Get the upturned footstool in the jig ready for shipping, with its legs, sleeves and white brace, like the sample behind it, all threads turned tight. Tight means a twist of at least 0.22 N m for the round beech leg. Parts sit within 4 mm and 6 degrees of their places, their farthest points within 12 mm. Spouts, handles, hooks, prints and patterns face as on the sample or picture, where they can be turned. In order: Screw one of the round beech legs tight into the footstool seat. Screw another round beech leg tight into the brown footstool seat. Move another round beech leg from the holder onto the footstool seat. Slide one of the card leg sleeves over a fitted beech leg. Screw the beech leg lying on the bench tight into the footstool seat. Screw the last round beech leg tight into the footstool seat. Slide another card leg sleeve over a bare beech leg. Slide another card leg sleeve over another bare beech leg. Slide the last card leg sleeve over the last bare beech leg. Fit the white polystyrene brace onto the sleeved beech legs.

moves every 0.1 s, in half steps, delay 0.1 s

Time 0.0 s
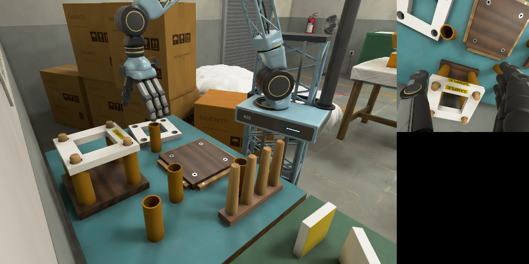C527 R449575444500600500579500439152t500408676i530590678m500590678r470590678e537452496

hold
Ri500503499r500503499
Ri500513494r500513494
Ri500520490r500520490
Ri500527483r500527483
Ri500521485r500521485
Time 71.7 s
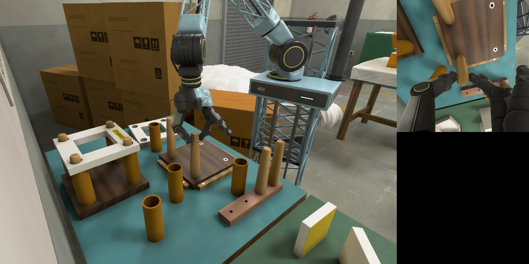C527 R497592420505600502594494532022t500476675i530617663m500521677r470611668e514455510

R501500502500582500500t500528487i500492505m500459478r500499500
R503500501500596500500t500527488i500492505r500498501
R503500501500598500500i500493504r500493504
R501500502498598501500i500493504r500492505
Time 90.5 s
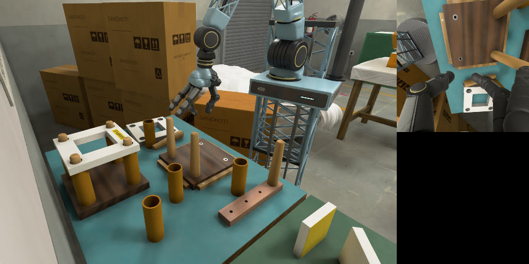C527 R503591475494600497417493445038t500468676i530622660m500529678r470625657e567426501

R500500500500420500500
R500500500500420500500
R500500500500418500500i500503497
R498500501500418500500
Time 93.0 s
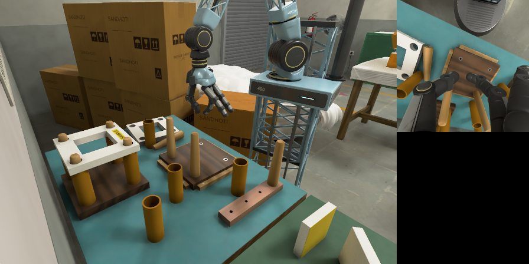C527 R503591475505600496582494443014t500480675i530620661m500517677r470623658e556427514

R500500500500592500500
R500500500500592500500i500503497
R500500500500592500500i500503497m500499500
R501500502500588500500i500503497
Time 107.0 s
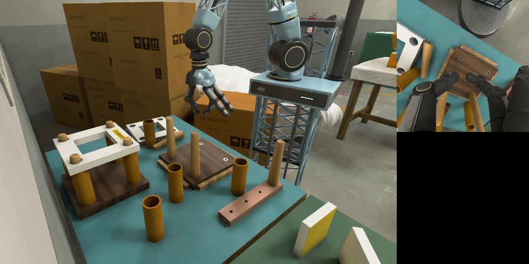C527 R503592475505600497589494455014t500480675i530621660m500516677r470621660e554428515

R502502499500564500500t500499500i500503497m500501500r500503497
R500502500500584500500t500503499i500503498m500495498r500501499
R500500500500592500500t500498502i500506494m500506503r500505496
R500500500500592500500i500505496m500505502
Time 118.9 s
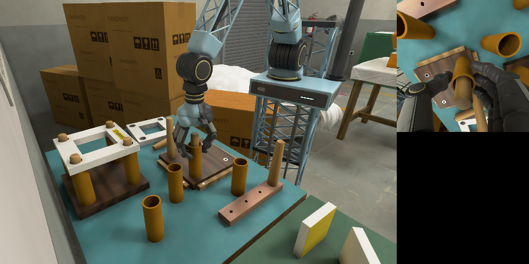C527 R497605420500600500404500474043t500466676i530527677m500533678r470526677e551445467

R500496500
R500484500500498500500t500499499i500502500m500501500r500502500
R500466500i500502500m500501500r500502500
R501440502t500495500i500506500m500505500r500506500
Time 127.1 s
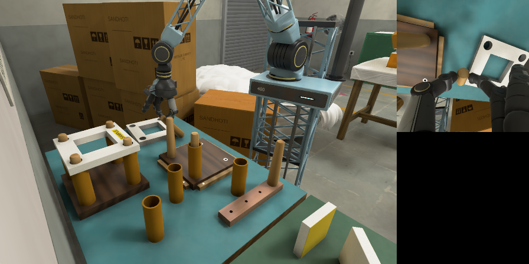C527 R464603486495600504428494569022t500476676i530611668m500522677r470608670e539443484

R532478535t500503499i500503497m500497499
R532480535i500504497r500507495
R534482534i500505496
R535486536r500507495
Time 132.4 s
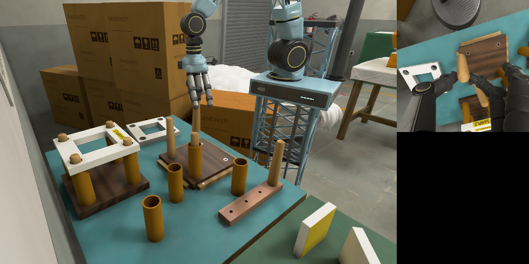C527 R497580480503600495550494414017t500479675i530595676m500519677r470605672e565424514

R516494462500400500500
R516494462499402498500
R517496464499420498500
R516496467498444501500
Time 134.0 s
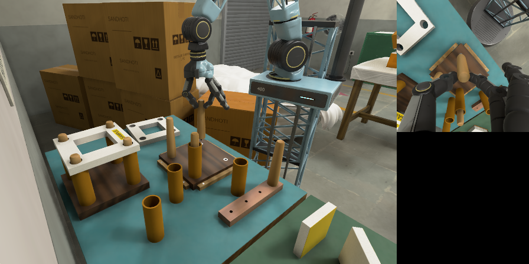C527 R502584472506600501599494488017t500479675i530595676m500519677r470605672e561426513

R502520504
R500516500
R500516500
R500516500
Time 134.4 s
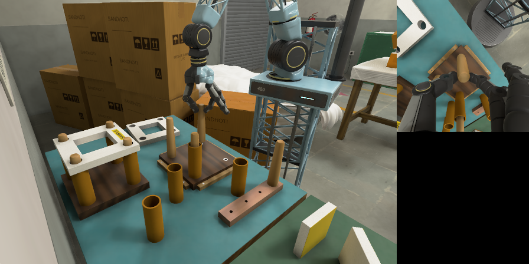C527 R503589473506600502599494488017t500479675i530595676m500519677r470605672e557428512

R500514500
R500508500
hold
R501500502
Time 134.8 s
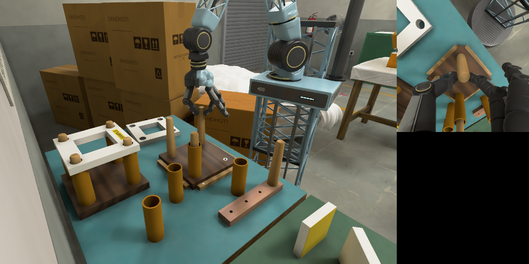C527 R502591473506600502599495488017t500479675i530595676m500519677r470605672e554429511

hold
R501500502500504500500
R498502501500520500500t500511496m500482493
R496502502500540500500t500510497m500484494
R495502503500570500500t500509497m500485494
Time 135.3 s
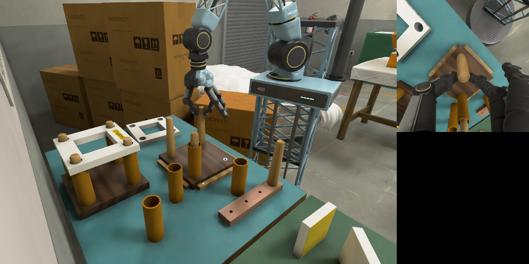C527 R502591473506600501597495478017t500479675i530595676m500519677r470605672e554429511

R494502505500594500500
R493502508500604500500m500486495
R496502509500604500500t500508497
R497502508500602500500m500487495
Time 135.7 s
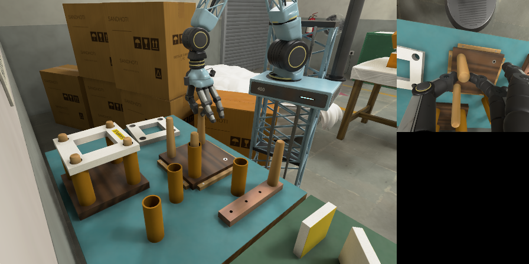C527 R501591474505600497562495421017t500479675i530595676m500519677r470605672e556428509

R500502509502600499500
R502502508502596499500t500508498
R502502508500594500500
R504502507501594502500
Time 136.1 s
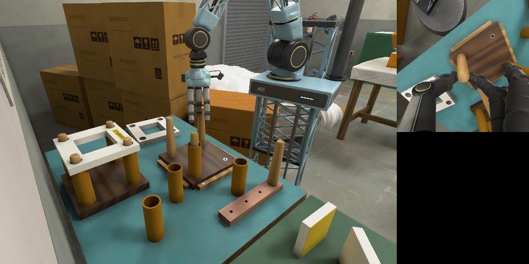C527 R500591476502600495485495401017t500479675i530595676m500519677r470605672e560427505

R505502506501592502500
R507502505500590500500
R507502505500588500500
R508502503500586500500
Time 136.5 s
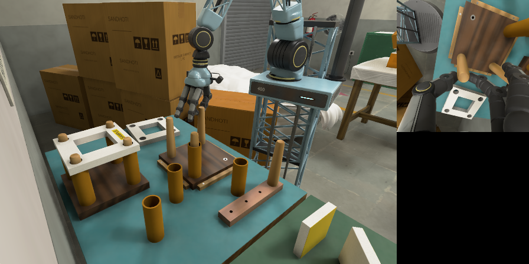C527 R501591477498600495432495427017t500479675i530595676m500519677r470605672e563427503

R509502500500580500500
R506502499500568500500
R505502497500546500500
R504502498501522502500
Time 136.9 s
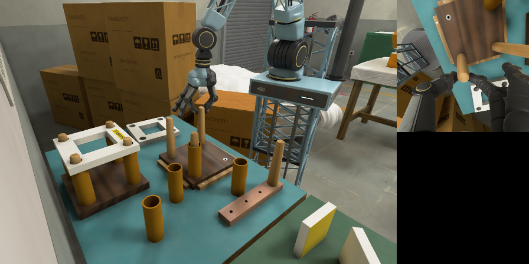C527 R502591478496600496403495475017t500479675i530595676m500519677r470605672e567426498

hold
R501502497500500500500
hold
hold
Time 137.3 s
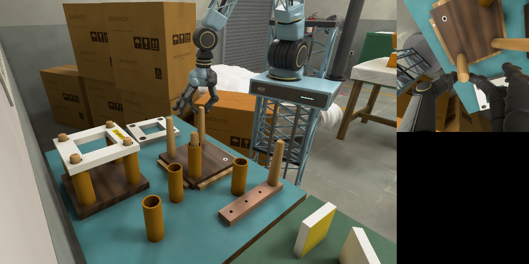C527 R502591478496600497403495478017t500479675i530595676m500519677r470605672e568426498

R501502497500498500500t500504499m500493498r500501499
R500502496500496500500t500501500m500499500r500501500
R502502487500494500500t500499500m500501500
R504502482500490500500r500502499
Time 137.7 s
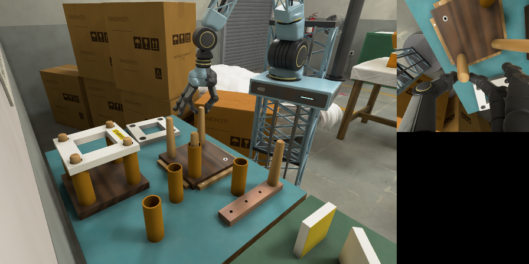C527 R503591478496600497403495476018t500478676i530595676m500520678r470604673e567426498

R502502483501484502500t500499500
R500502491501472502500t500499499i500502499m500499499r500501500
R499500498500448500500t500495499i500504498m500503499r500502499
R500500500500426500500t500492499i500516491m500506499r500509493
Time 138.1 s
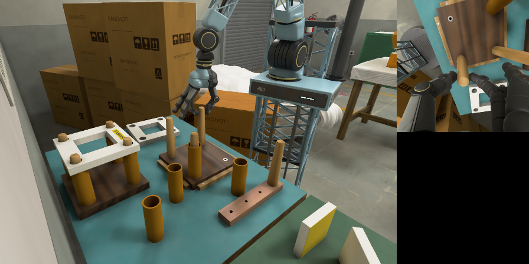C527 R503592475496600497409495459025t500475676i530596676m500524678r470606672e567427498

R500500500501416502500t500491500i500517490m500507500r500511492
R500500500501414502500t500496501i500516490m500504501
R500500500500414500500i500514490r500511491
R498500501498414501500i500511491r500509493
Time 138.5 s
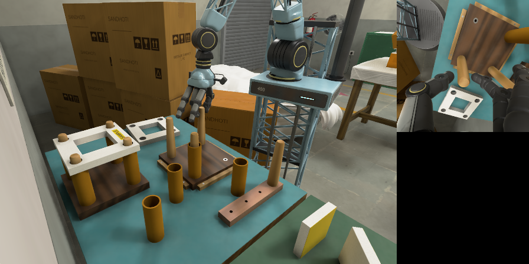C527 R503592475498600495458495410039t500468676i530617664m500530678r470618663e564426504

R498500501498414501500m500499500
R500500500500412500500i500504497r500503497
R500500500500412500500
R498500501500410500500i500501499r500503497
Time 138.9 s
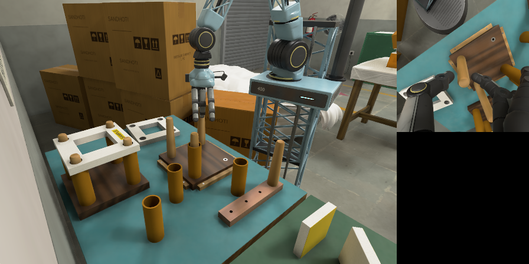C527 R503592475501600495514494401038t500468676i530625657m500529678r470622659e561427507

R500500500500408500500e485504510
R499500498499408498500
R499500498499406498500
R500500500500402500500i500503497r500504496
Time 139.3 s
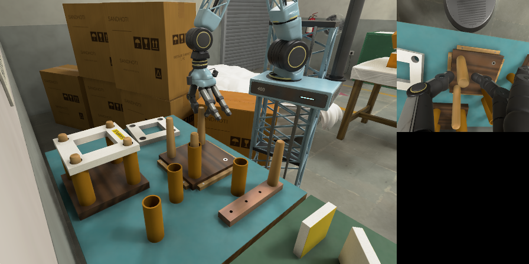C527 R503592475505600496574494433038t500468676i530621661m500529678r470622659e557427510

R500500500500400500500i500503497
R500500500500406500500t500503500i500505496m500497500r500503497
R500500500500426500500t500506500m500494500
R500500500500450500500t500509500m500491500
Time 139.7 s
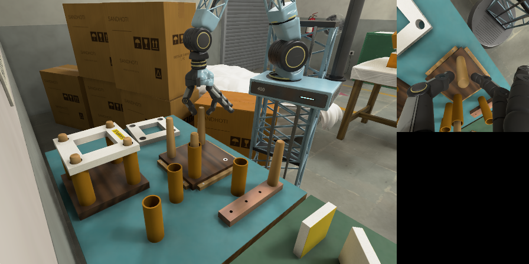C527 R503592475506600500600494499035t500470676i530621661m500528678r470622660e554428514

R499500498500476500500t500505500m500495500r500503497
Rt500506500m500495500
Rt500502499m500496499
Rt500505498i500499501m500491497r500501499
R502500499500506500500t500508497i500495504m500486495r500497502
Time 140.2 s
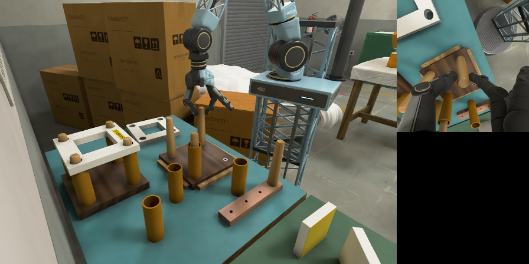C527 R503592475506600501599494515024t500475676i530623659m500523679r470621661e553429514

R502498499500524500500t500509497i500491507m500485495r500494505
R500498500500546500500t500510497i500492507r500493505
R500498500500572500500i500492506m500486495r500495503
R500498500500592500500i500492506r500496503
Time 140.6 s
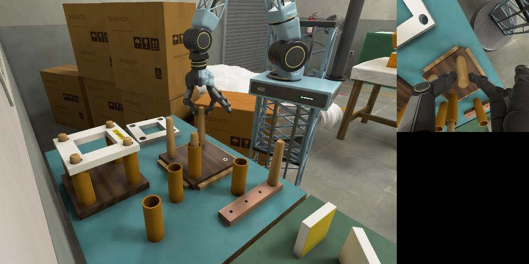C527 R503592475506600500599494490022t500476676i530615665m500521678r470612668e554428513

R500498500500598500500i500495504r500493504
R500498500500598500500
R500498500501596502500r500497502
R501498502501594502500i500501499r500495502
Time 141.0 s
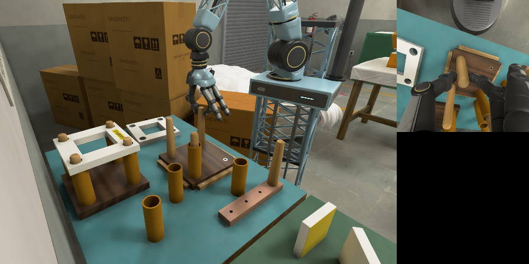C527 R503592475505600496574494433022t500476676i530607671m500521678r470605672e557428511

R501498502500592500500
R500498500500590500500
R500498500500588500500r500495502
R500498500500588500500r500495502
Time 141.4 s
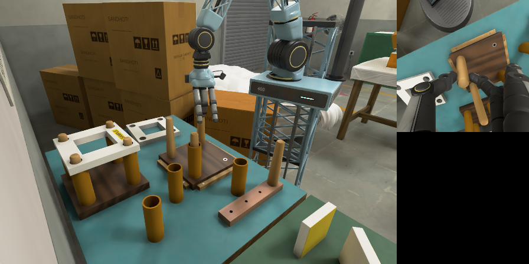C527 R503592475501600494513494401022t500476676i530604673m500521678r470600674e560427507

R501498502500586500500
R501498502500582500500
R501498502501582502500
R501498502503582501500
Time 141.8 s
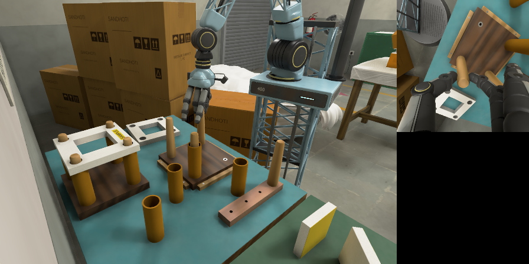C527 R503592475497600494450494413022t500476676i530603673m500522678r470595676e564426503

R500498500502582499500
R501498502500582500500
R501498502500582500500e521502466
R501498502500582500500
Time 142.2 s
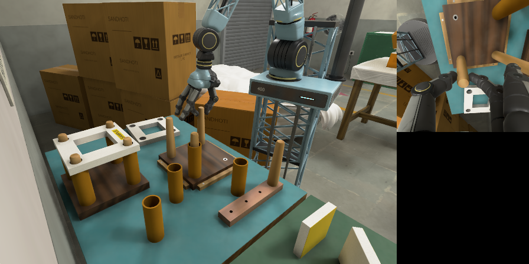C527 R503592475495600498409494458022t500476676i530603673m500522678r470595676e567426498

R501498502502584499500
R501498502502586499500
R501498502501586502500
R501498502501588502500
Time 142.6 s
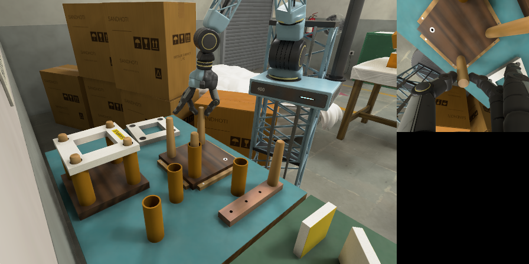C527 R503592475495600501402494520022t500476676i530603673m500522678r470595676e571428490

R501498502500592500500
R500498500500594500500
R503498501502594499500
R503498501502598499500
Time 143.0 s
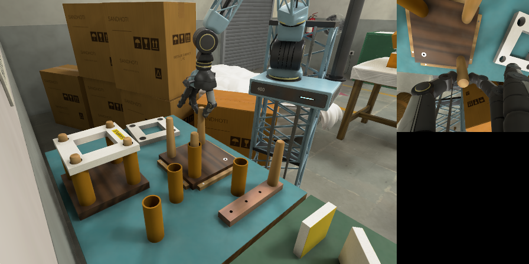C527 R503592475496600505445494583022t500476676i530603673m500522678r470595676e574431479

R502498499500602500500
R503498501500604500500
R503498501500606500500
R502500499500608500500
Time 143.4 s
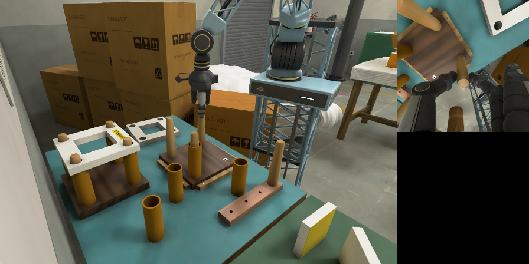C527 R503592475501600506508494599022t500476676i530603673m500521678r470595676e576434471

R502500499500610500500
R502500499500606500500
R502498499500588500500
R502498499500562500500t500507497i500503498m500489496
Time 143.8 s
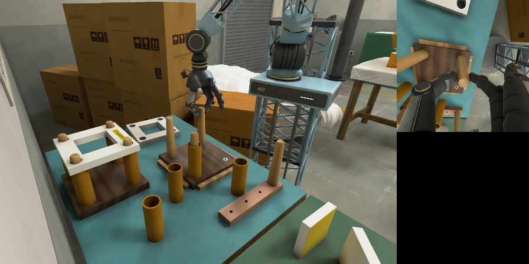C527 R503592475505600504578494562022t500476676i530603673m500521678r470595676e579440459

R500498500500530500500t500502499i500501499m500496499
R500500500500502500500t500499500i500501500m500501500
R500498500500484500500
R500498500500468500500t500499500m500501500
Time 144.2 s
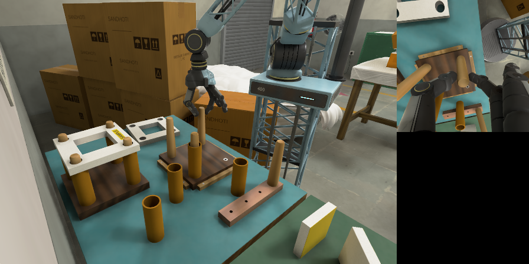C527 R503592475505600503592494539024t500475676i530601675m500522678r470595676e580443455

R502500499500438500500t500499500i500501500
R500500500500410500500t500497500i500502499m500503500r500504498
R501500502499396498500t500493500i500508494m500506500r500512494
R500500500499392498500t500495500i500513491r500517491
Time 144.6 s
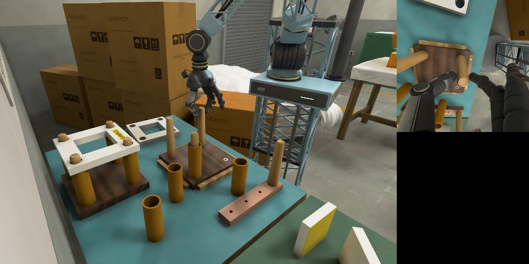C527 R503592475503600505559494581029t500472676i530605672m500525679r470597675e578437464

R500500500500394500500i500510493r500516490
R502498499501394502500i500515488r500515489
R503498501500396500500i500509492r500512491
R501500502500398500500i500509492
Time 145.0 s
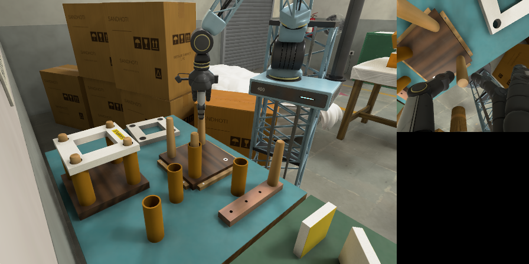C527 R503592475500600507492493599038t500468676i530615665m500529679r470615664e576433473

R498500501500400500500i500509492r500505496
R500498500500404500500
R503498501499408498500i500505496
R501500502499410498500i500503497
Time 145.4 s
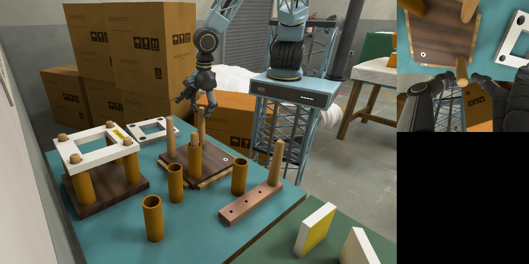C527 R503592475495600504420493560038t500468676i530623659m500529679r470624657e572429486

R499500503500414500500i500501499
R500500500500416500500i500501499
R500500500499416498500
R500500500499418498500
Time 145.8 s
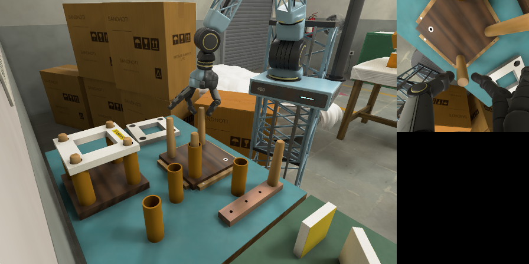C527 R503592475494600501400494506038t500468676i530625657m500529679r470624657e570427492

R498500501497418499500
R501498502498418501500
R501498502500418500500
R500500500500418500500
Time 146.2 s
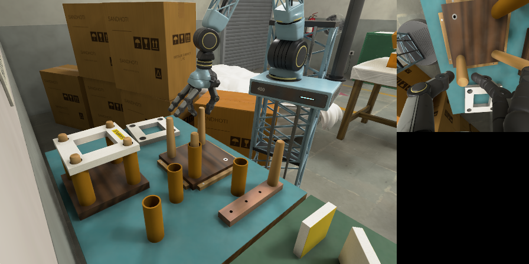C527 R503592475495600497416494446038t500468676i530625657m500529679r470624657e567426499

R500502500499418498500
R499500503499418498500
R498500501500416500500
R499500498500414500500
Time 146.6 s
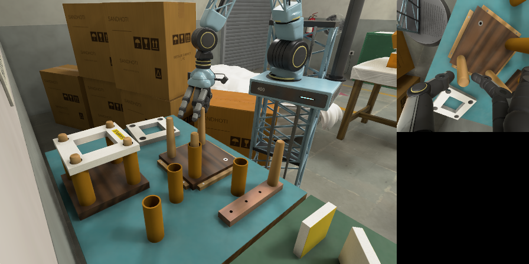C527 R503592475498600495463494407038t500468676i530625657m500529679r470624657e563426504

R500500500499412498500
R498500501499412498500
R498500501500410500500
R500500500500408500500
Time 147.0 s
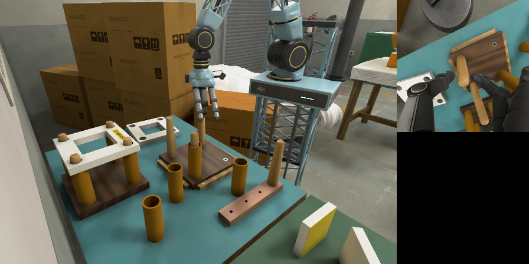C527 R503592475502600494528494404038t500468676i530625657m500529679r470624657e559427509

R500500500500408500500e487504509
R500500500500406500500
R501500497500402500500t500502499m500498499
R500500500500416500500t500506499m500494499
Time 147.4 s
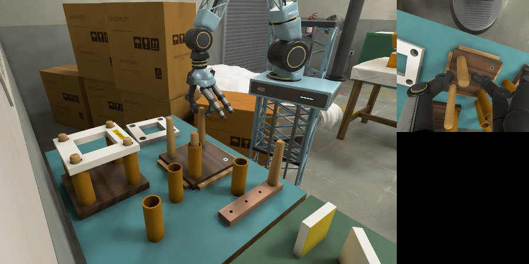C527 R503592475505600497584494445038t500468676i530625657m500529679r470624657e556428511

R500500500499438498500t500509500m500491500
R500500500500464500500t500504500m500497500
Rt500504499i500498502m500495498r500498501
Rt500506498i500494505m500490497r500493506
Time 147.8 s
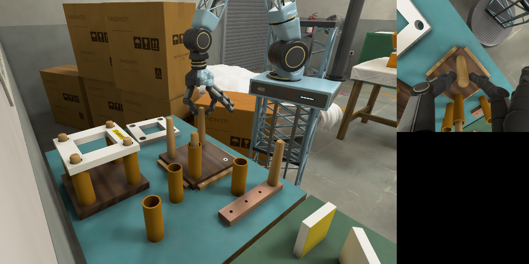C527 R503592475506600500599494491026t500474676i530625657m500523678r470624657e554429514

Rt500508497i500493506m500487496r500492506
Ri500492506m500489497r500492506
R499498498500514500500t500508498i500492506m500489497r500492506
R500498500500534500500i500492506r500492505
